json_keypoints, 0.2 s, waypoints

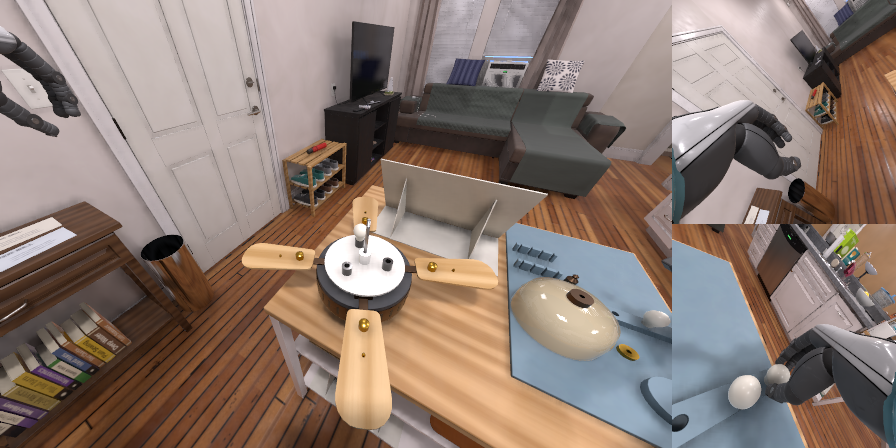R 411 -785 58, 0 -2 -100, 9 -100 2, 30, tips 15 22 125, 22 67 126, 4 67 125. L 507 388 466, 34 1 -94, -94 -5 -34, 26, tips 15 -26 124, 21 -68 125, 5 -68 125. Base. Head 0 39. Camera 173 0 545, 78 0 -63, 0 -100 0
{"right": {"points": [411.3, -783.0, 178.5, 409.3, -760.3, 58.0, 413.7, -810.3, 59.0], "thumb": [15.0, 21.6, 124.5], "index": [21.5, 66.5, 125.8], "middle": [4.1, 67.3, 125.4]}, "left": {"points": [466.0, 387.0, 578.3, 485.3, 387.2, 457.6, 528.9, 389.5, 473.6], "thumb": [15.1, -26.3, 124.2], "index": [21.4, -67.6, 125.0], "middle": [4.6, -67.9, 125.3]}, "base": [0.0, 0.0, 0.000], "head": [0.000, 0.681]}

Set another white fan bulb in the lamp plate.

{"right": {"points": [411.4, -782.9, 188.5, 410.0, -767.7, 68.1, 413.0, -802.8, 68.8], "thumb": [16.0, 33.6, 122.5], "index": [20.8, 58.4, 123.7], "middle": [4.1, 65.3, 124.4]}, "left": {"points": [466.4, 386.1, 578.7, 485.4, 386.8, 457.9, 528.8, 388.9, 473.6], "thumb": [14.9, -26.1, 124.2], "index": [21.4, -68.2, 125.0], "middle": [4.5, -67.4, 125.2]}, "base": [0.1, -0.1, 0.000], "head": [-0.013, 0.696]}
